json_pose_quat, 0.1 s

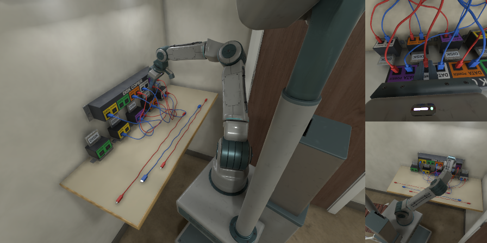R 678 -158 203, 49 13 -86, -26 96 0, 11. Base. Camera -93 442 676, 52 -58 -62, -77 -64 -4
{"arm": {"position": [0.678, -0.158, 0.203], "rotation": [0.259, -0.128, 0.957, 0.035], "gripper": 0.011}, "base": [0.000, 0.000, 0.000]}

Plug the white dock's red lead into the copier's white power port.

{"arm": {"position": [0.680, -0.157, 0.203], "rotation": [0.261, -0.128, 0.956, 0.034], "gripper": 0.000}}
